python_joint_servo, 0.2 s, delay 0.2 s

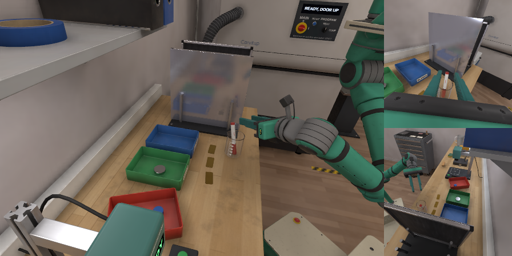R joints -150 54 64 113 -119 -84 49, 173 453 198, 91 -17 -37, -18 -98 1, 40. Camera -270 986 588, 70 -46 -55, -53 -85 4
arm.servo_j([-2.625, 0.942, 1.110, 1.980, -2.082, -1.464, 0.847])
arm.gripper.move(0.040)

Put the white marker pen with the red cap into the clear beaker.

finish()
